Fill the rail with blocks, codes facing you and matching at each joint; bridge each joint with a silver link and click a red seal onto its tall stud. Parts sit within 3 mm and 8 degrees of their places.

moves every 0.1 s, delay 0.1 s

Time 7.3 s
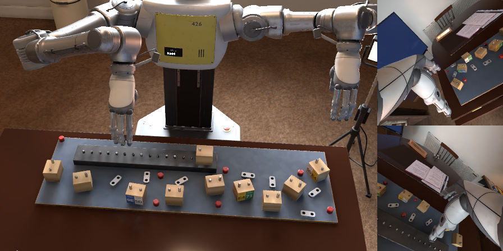C546 R461717460500600500493500400104t509490633i525612635m507613635r488607632e386695517 L607713481500600500507500600104t509510633i525388635m507387635r489387631e652702573

Rr501445443
Rr502474449
hold
hold
Rr500500497
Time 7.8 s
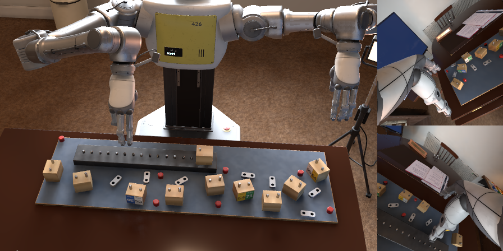C546 R461717460500600500493500400104t509490633i526612635m507613635r489543573e386695517 L607713481500600500507500600104t509510633i525388635m507387635r489387631e652702573

hold
Lr499511501
Lr499545493
Li501500500r500564468
Lr501555443
Lr502526449
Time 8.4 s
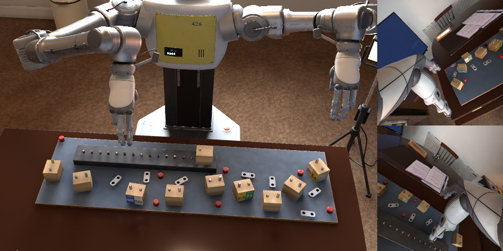C546 R461717460500600500493500400104t509490633i526612635m507613635r489543571e386695517 L607713481500600500507500600104t509510633i525388635m507387635r487443613e652702573

hold
hold
R497499501t500502501i500499500 Lt500498501i500501500r500500497
R489502498500498500500t501506501i500496501m500496500 Lt501494501i500504501m500504500
R478508495500496500500t501509501i500493501m500493500 Lt501491501i500508501m500507500
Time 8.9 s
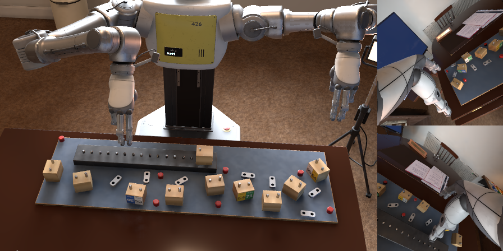C546 R460717460500600500494500400104t509491633i526611635m507613635r489543571e386695517 L607713481500600500507500600104t509509633i526389635m507387635r489457572e652702573

R468518492500494500500t502510500i500490500m500490500 Lt502490500i500510500m500510500
R462527491500492499500t501507500i500489500m500489500 Lt501493500i500511500m500511500
R460532491500492499500i500491499m500489500 Li500509499m500511500
R460535490499492500500t500502499i500491500m500489500 Lt500498499i500509500m500511500
R461535490499493500500t501506500i500496500m500490500 Lt501494500i500510500m500511500
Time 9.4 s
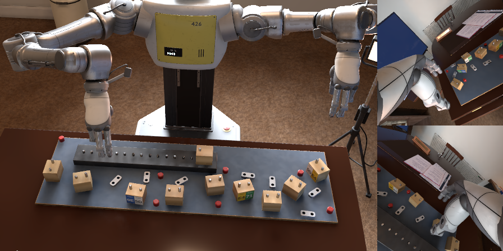C546 R442730455500600501506501400079t511502634i526596635m506597635r489543571e373703526 L607713481500600500507500600079t511498634i526404635m506403635r489457571e652702573

R461534490500493500500t501509500i500495500m500495500 Lt501491500i500505500m500510500
R463533491500493500500t501506500i500500499m501500500 Lt502490500i500505500m500505500
R466533492500493499500t500510500i499492500m500494499r500500499 Lt502491500i500504500m500504500
R476528495500495499500t500499500i500499500m500498500r501500500 Lt500496500i500505500m500503500
R485521497499498500500t500501500i500498500r501500500 Lt501481498i499513499m500512498r500500497
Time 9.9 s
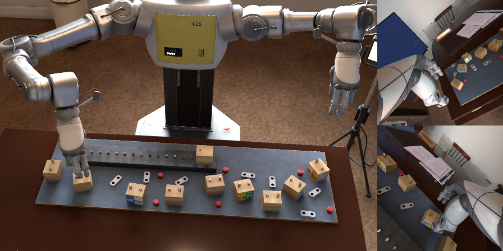C546 R423748450500600501520501402060t512512634i525589635m507588635r489543571e363714537 L607713481500600500507500600057t513486634i526413636m506414635r489457571e653702573

R494511499t500500499r500500501 Lt500499500i500501500m501500500r501500500
Rt500502500 Lt500501500r500500501
R500499501500500500500 Lt499507500m500494501
R500498501
hold
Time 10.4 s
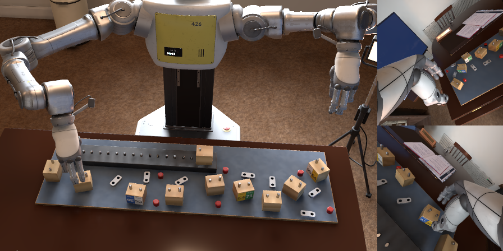C546 R421753449500600500521500402060t512513634i525589635m507588635r489543572e361717540 L607713481500600500507500600052t513483634i526416635m507415635r489457572e652702573

hold
L500499502
R501498501 L500498503
hold
hold
hold
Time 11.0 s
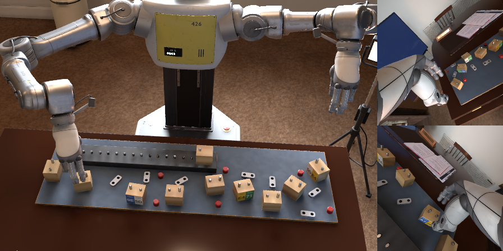C546 R421752449500600500521500402060t512513634i525589635m507588635r489543572e361717539 L607712481500600500507500600052t513484634i526415635m507415635r489457572e653702573

R499508501
R499516501
R499522501
R499523501
R500519501
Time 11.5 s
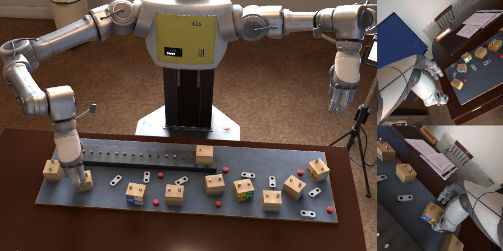C546 R421760449500600500521500402060t512513634i525589635m507588635r489543572e361720540 L607712481500600500507500600052t513484634i526415635m507415635r489457572e653702573

R500513501
R500506501
hold
hold
R499500501t500503500i500496500m500497500
Rt501504500i500495500m500495500
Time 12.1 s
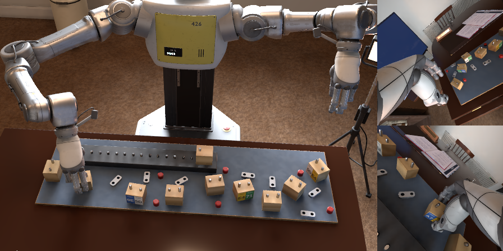C546 R421765449500600500521500402060t512513634i525589635m507588635r489543572e361722541 L607712481500600500507500600052t513484634i526415635m507415635r489457572e653702573

R500500501i500495500m500495500
R500500501t501504500i500495500m500495500
R500501501t501504500i500495500m500495500
Rt501504500m500495500
Rt501504500i500496500m500495500
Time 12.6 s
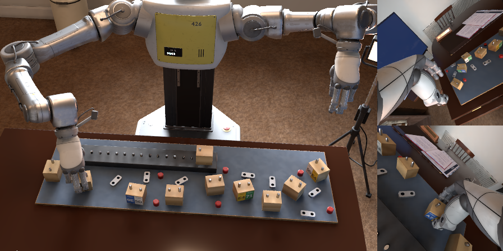C546 R421765449500600500521500402046t513519634i525581635m507581635r489543572e361723541 L607712481500600500507500600052t513484634i526415635m507415635r489457572e653702573

R499498501t501504500i500496500m500495500
R500494501t500500499i500496500m501500500
R502490502t500501499i500501500m500499499
R512485505500501500500t502518496i499494499m500492497r500500498
R525483508500502500500t504535490i498486496m499484494r500500497
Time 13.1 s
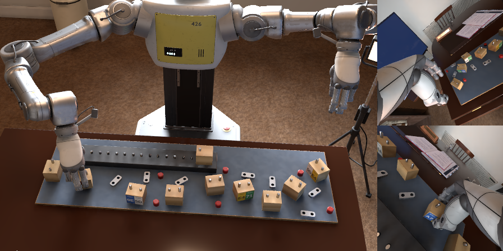C546 R422763449500600500520500402042t514520634i526578635m507578635r489543572e361722540 L607712481500600500507500600052t513484634i526415635m507415635r489457572e653702573

R539484512500504500500t505545484i498478494m499478492r500500497
R549487515500505500500t504542484r500500497e518498476
R553489516500505500500t504542484i498477493m499477491r500500497e523501472
R554491516500505500500t504543483r500500497
R553492516500505500500t504543483r500500497
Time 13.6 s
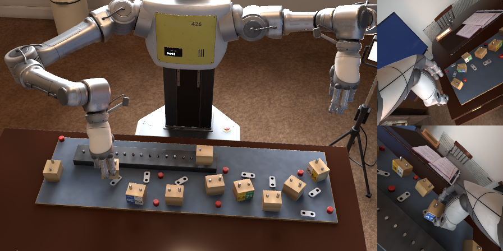C546 R445756456500600500513500401038t514523634i526577635m507577635r489543567e368720531 L607712481500600500507500600052t513484634i526415635m507415635r489457572e653702573

R553493517500506500500t504543483r500501497
R553494517500506500500t504543483r500501497
R554494517500505500500t504543483r500501497
R553495516500505500500t504543483
R553496516500505500500t504543483r500501498e549499472
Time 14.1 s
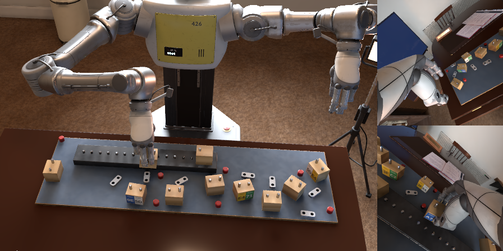C546 R474753464500600500502500400037t514523634i526577635m507577635r489544562e388717514 L607713481500600500507500600052t513484634i526415635m507415635r489457572e653702573

R551498516500505500500t504543483e551501475
R548500516500504500500t504543483r500502499e549492480
R537504512500503500500t504543483e536488486
R524506508500502500500t504543483e523492491
R510506505t504543483
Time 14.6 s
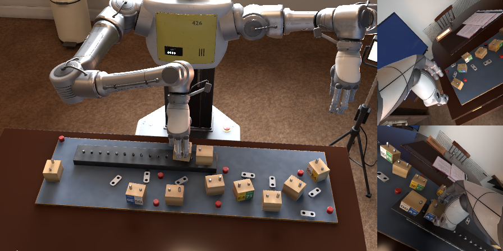C546 R499754471499600500494500400037t514523634i526577635m507577635r489547560e412713502 L607713481500600500507500600052t513484634i526415635m507415635r489457572e653701573

R502500502t504543483
R499499501500500499500t504543483
Rt504543483
Rt504543483
Rt504543483
R499500501t504543483
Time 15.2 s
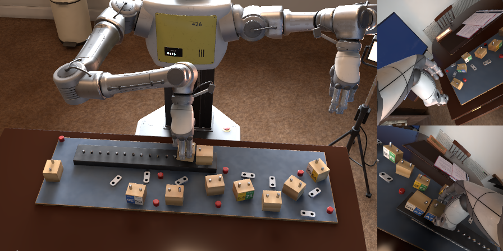C546 R500755472500600500494500400037t514523634i526577635m507577635r489547560e415713501 L607713481500600500507500600052t513484634i526415635m507415635r489457572e652702573

R498500501t504543483
Rt504543483
Rt503543483
Rt503543483
Rt503543483
R499499501499500499500t503543483
R500499502498500496500t503543483
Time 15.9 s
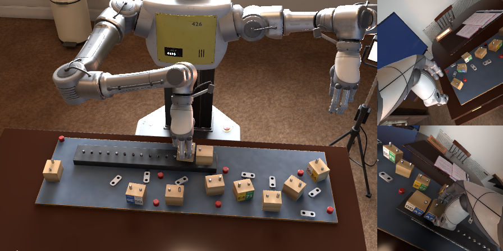C546 R500755472500600500494500400037t514523634i526577635m507577635r489547561e415714501 L607713481500600500507500600052t513484634i526415635m507415635r489457572e652702573

R500499502498500494500t503543483
R500499502498500494500t503543483
R499500501498500495500t503543483
R500504501t503543483
R500507501t503543483
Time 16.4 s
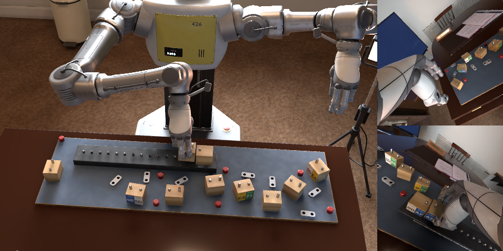C546 R501755472509600497494497400037t514523634i526577635m507577635r489547560e411716502 L607712481500600500507500600052t513484634i526415635m507415635r489457572e652702573

R500507501t503543483
R499505501t503543483
Rt503543483
Rt503542483
Rt503542483
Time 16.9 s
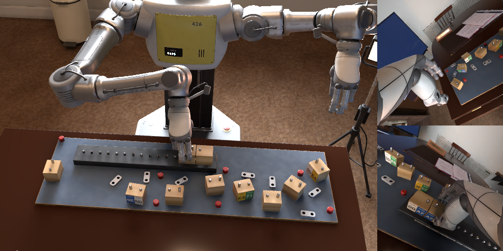C546 R501758472510599497493497400037t514524634i526577635m507577635r489547561e411718502 L607712481500600500507500600052t513484634i526415635m507415635r489457572e652702573

Rt503542483
Rt501523494i499489497m500488496
Rt500499500i500499500m500499500
R499499502i500501500m500501500
hold
Rt500500499i500501500
Rt500499500m500500499
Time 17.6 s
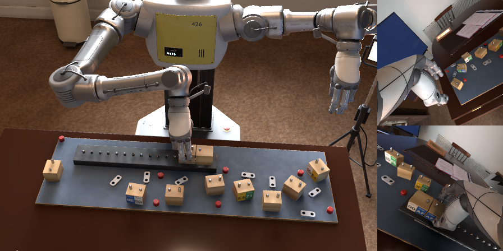C546 R501758472509599497493497400042t514521634i526580635m507580635r489547560e411718502 L607713481500600500507500600052t513484634i526415635m507415635r489457572e652702573

Rt499495500i500504500m500504500
R499497501t499492500i500509500m499509500r500498505
R500489500t499492500i500512500m499511500r500497507
R502476498i500507500m500506500r500497507
R508469491500498501500i500501500m500501500r500499506
R516471480501495502500
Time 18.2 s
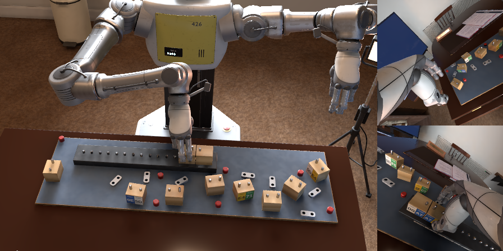C546 R501754471509599497494497400061t512513633i526591635m506590635r489544567e411715502 L607713481500600500507500600052t513484634i526415635m507415635r489457572e652702573

R524483471501493503500r500500503
R528499466501492504500t500501500e532501492
R528511465500491504500
R527517467500492503500
R523515472499493502500
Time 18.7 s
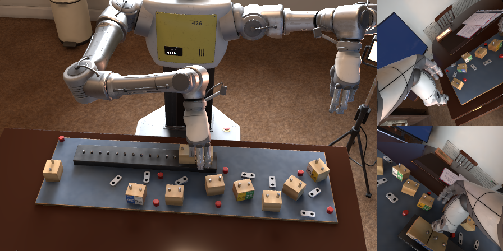C546 R514748456503600500507500400060t512513633i526589635m507589635r489543571e425710499 L607712481500600500507500600052t513484634i526415635m507415635r489457572e653701573

R517509479499495501500
R510504488499497501500
R503501495
hold
hold
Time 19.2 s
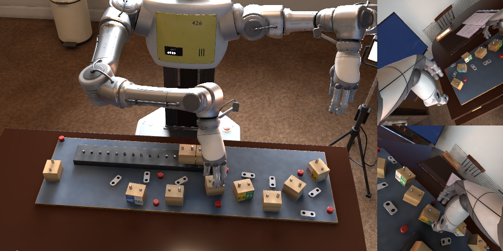C546 R522753446499600501515501401060t512513634i526589635m507589635r489543571e435711497 L607713481500600500507500600052t513484634i526415635m507415635r489457572e653702573

hold
R500513501
R500527501
R500529501
R499522501
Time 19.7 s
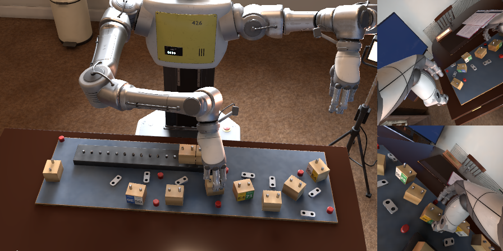C546 R522758446500600500515500401060t512513634i526589635m507589635r489543571e435715498 L607713481500600500507500600052t513484634i526415635m507415635r489457572e653702573

R499511501
R499503501
hold
R499499501
Rt500502500i500498500m500498500
R499500501t501505500i500495500m500495500
Ri500495500
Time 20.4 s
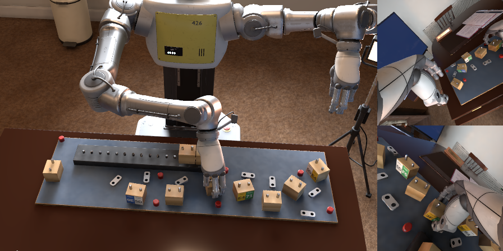C546 R522765446500600500514500401059t512513634i526589635m507588635r489543571e434718498 L607713481500600500507500600052t513484634i526415635m507415635r489457572e653702573

R499500501t501505500i500495500m500495500
R499500501i500495500m500495500
R499500501t500503501i500495500m500495500
R499500501t500503501i500495500m500495500
Rt501503500i500495500m500495500
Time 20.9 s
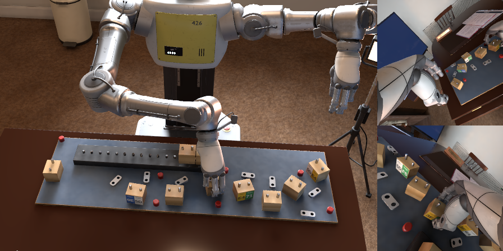C546 R522765446500600500514500401045t513519634i526581635m507580635r489543571e434718498 L607713481500600500507500600052t513484634i526415635m507415635r489457572e653702573

R499498501t501505500i500495500m501500500
R499494501t501508499i499497500m500497499
R500488501t502526493i498490497m500489496r500501497
R499478501t504540486i497481495m499480493r500500497
R499467502t505543483i498478493m499479492r500500497e501485499
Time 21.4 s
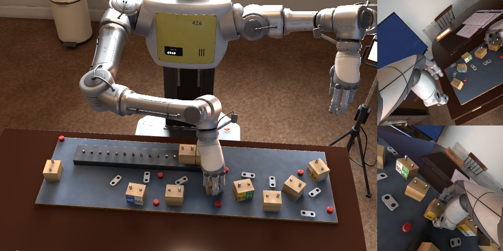C546 R522763446500600500514500401040t514522634i526578636m507578635r489544571e434717498 L607713481500600500507500600052t513484634i526415635m507415635r489457572e653702573

R497456503t505543483i498476493m499477491r500500497e502481499
R494451505500501500500t505542483r500500497
R488451510500502500500t504542483r500500497
R480455515500503500500t505542483r500501497
R471463521500505500500t505542483r500501497
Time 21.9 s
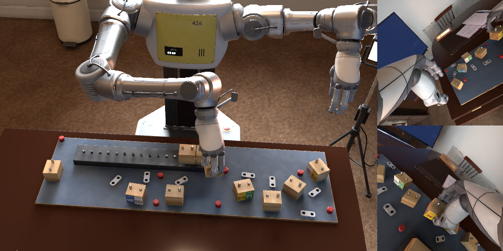C546 R519742448500600500513500401037t514524634i526578635m507578635r489544566e433705498 L607713481500600500507500600052t513484634i526415635m507415635r489457572e653702573

R464473527500506500500t505542483r500501497
R460484531501507500500t505543483r500501497e467494507
R458492532501507500500t504543483e466500508
R458499531501507501500t504543483r500501498e464500510
R459506530501507501500t505543483r500501499e464492513
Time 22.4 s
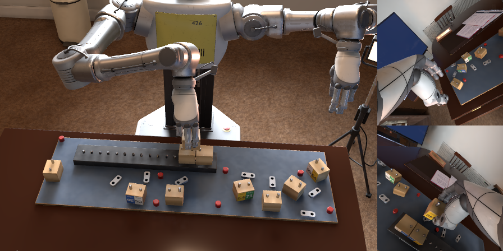C546 R501729462501600499502499400037t514524634i526578635m507578635r489545561e416698502 L607712481500600500507500600052t513484634i526415635m507415635r489457572e653702573

R468522525501506501500t504543483e470499511
R478536517501504500500t504543483
R489546508t504543483
R496546503t504543483
R499538502t504543483
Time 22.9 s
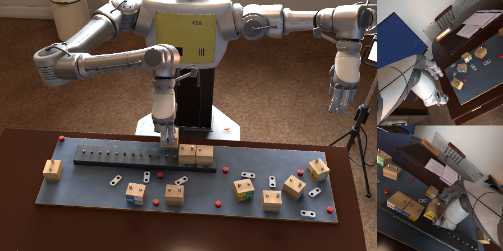C546 R487743472501600499494499400037t514524634i526578635m507578635r489546560e402702506 L607713481500600500507500600052t513484634i526415635m507415635r489457572e653702573

R499527502t504543483
R499514502t504543483
Rt504543483
Rt504543483
Rt504543483
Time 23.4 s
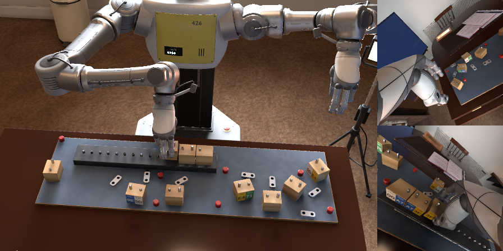C546 R487755473500600500494500400037t514524634i526578635m507578635r489546560e401709506 L607713481500600500507500600052t513484634i526415635m507415635r489457572e653702573

Rt504543483
R501500501t504543483
R502502502499501499500t504543483
R501505502t504543483
R500507501t504543483
R499507501t504543483
R499507501t504543483
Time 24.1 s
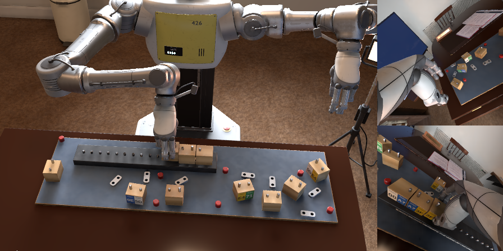C546 R488758473501600499493499400037t514524634i526578635m507578635r489546560e402711506 L607713481500600500507500600052t513484634i526415635m507415635r489457572e653702573

Rt504543483
Rt504543483
R499500501t504542483
Rt504542483
Rt503533489i498482495m499482494 L498499500
Rt501512498i499494499m499494499 L494501494500504500500
R499499501t500499500i500501500m500501500 L489504487500508500500
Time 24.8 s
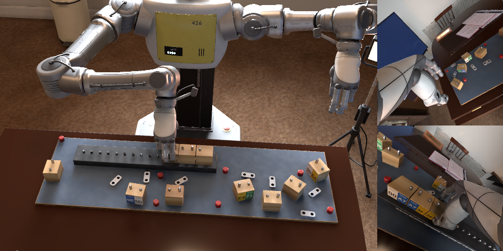C546 R488760473501600499493499400038t514524634i526578635m507578635r489546560e401712506 L607713481500600500507500600052t513484634i526415635m507415635r489457572e653701573

L486513479499511500500e496486491
Ri500501500 L483522473499514500500e497513472
Rt500500499m500500499 L480529469499516500500e497536459
Rt500498500i500502500m500502500 L478533469500517500500
R499498501t499493500i500506500m500507500r500499503 L479533470499516500500
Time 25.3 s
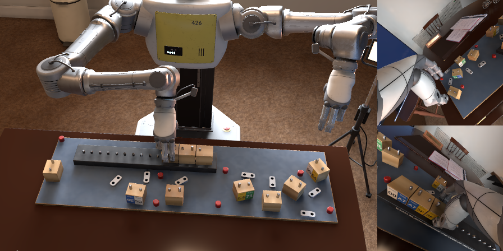C546 R487760473501600499493499400042t514522634i526580635m507580635r489546560e402711506 L599722469500600501528499596052t513484634i526415635m507415635r489457572e651703563

R498494502t498490500i500509500m500510500r500499506 L479533470499516500500
R494481501i499508500r500499506 L479533470499516500500
R488470499t499496500i499504500m499504500r500499506 L479533471499515500500
R475466496500501500500m499500500r500499505e482485510 L480532473499514500500
R462470493500502500500t500501500i500499500r500499504 L483529476499513500500
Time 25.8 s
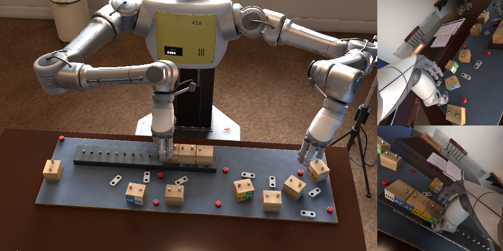C546 R485753472501600499493499400062t512512634i526589636m507590635r489545567e399707507 L588740452500600501555499583052t513484634i526415635m507415635r489457572e644721543

R453478491500502500500r500499503 L488524483499509500500
R449485491500502500500 L492518491499505500500
R447491491500502500500 L497510497
R447495491500502500500
R447497490500502501500 L499499501
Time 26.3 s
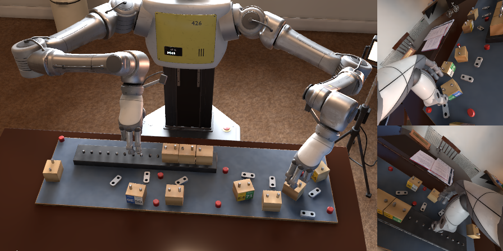C546 R461742468501600499489499401060t512512634i526589636m507589635r489543571e380702520 L583752443500600500567500574053t513484634i526415635m507415635r489457572e638730535

R447499490501502501500
R447500490500503500500
R447500490500503500500
R448500490
R451501491500502500500
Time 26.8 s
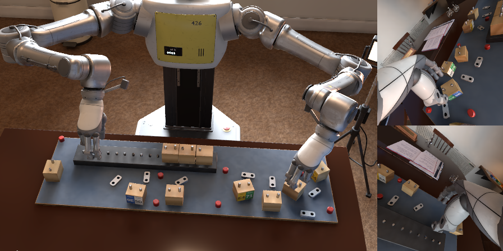C546 R433742462500600500485500401060t512512634i526589636m507589635r489543571e364702536 L583752443500600500567500574053t513484634i526415635m507415635r489457572e638730535

R461501493
R473500495
R486499498500501501500
hold
hold
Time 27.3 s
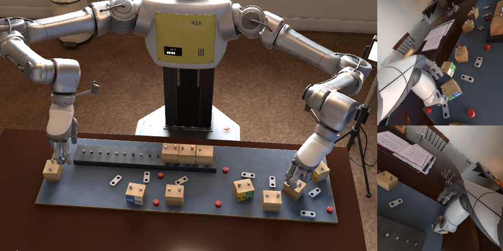C546 R415742458500600500483500401060t512512634i526589636m507589635r489543571e358702546 L583752443500600500567500574053t513484634i526415635m507415635r489457572e638730535

hold
hold
hold
R501499501
hold
hold
